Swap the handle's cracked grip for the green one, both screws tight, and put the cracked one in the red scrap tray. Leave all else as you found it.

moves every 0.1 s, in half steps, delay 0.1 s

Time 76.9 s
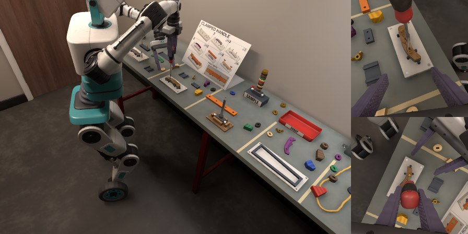C543 R503669561500600500568500574033e483586490 L497703578526582449411500455090e415639651

R499500498500586500500
R499500498500564500500
R499500498498536501500e500500500
hold
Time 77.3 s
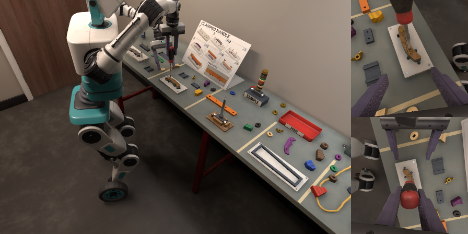C543 R503669561500600500597500525033e481584491 L497703578526582449411500455090e415639651

hold
hold
R500504503502500499500
R501510502
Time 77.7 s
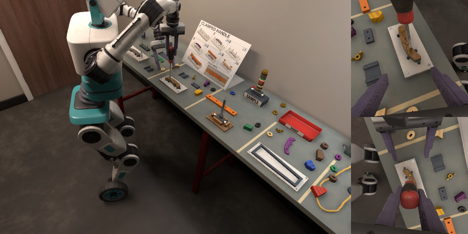C543 R503669561500600500597500523033e482585491 L497703578526582449411500455090e415639651

R502512499
R500508500500494500500
R501506502500464500500
R501506502500430500500
